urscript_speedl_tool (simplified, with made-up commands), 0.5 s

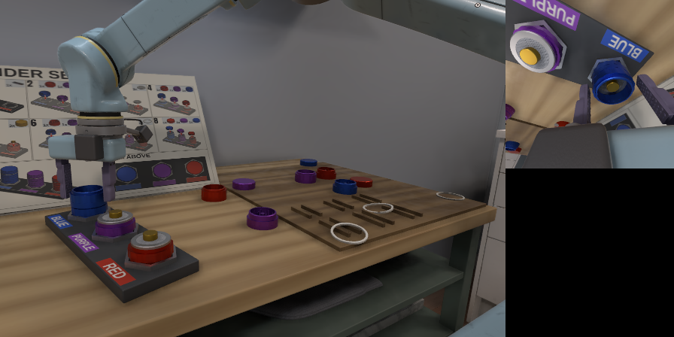R -227 152 494, 0 100 -1, -99 0 15, 62. Base. Camera 206, 1 21 98, 100 -2 0

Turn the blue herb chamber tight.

speedl(in_tool([-0.026, 0.013, -0.001, 0.01, 0.00, -0.99]), a=5)
rq_move(177)
set_base([0.000, 0.000, 0.000])
